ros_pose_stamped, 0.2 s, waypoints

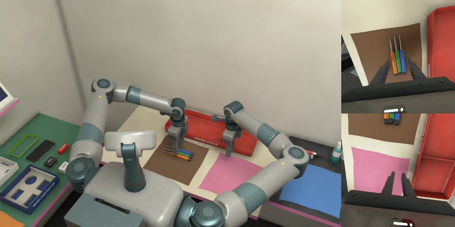R 635 -140 72, -1 1 -100, 100 -1 -1, 25. L 586 106 48, 0 0 -100, 100 0 0, 62. Base. Camera -528 -451 1329, 67 36 -65, 44 -90 -4
right_pose: {position: {x: 0.6355, y: -0.1396, z: 0.0720}, orientation: {x: -0.710, y: -0.705, z: 0.000, w: 0.004}}
right_gripper: {position: 0.0249}
left_pose: {position: {x: 0.5860, y: 0.1057, z: 0.0482}, orientation: {x: -0.709, y: -0.705, z: -0.002, w: 0.000}}
left_gripper: {position: 0.0618}
base: {forward: 0.0000, left: 0.0000, turn_left: 0.000}

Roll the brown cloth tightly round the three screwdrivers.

right_pose: {position: {x: 0.6421, y: -0.1167, z: 0.0680}, orientation: {x: -0.710, y: -0.705, z: 0.000, w: 0.004}}
left_pose: {position: {x: 0.6002, y: 0.1229, z: 0.0504}, orientation: {x: -0.709, y: -0.705, z: -0.002, w: 0.000}}
left_gripper: {position: 0.0538}
base: {forward: 0.0001, left: 0.0001, turn_left: 0.000}
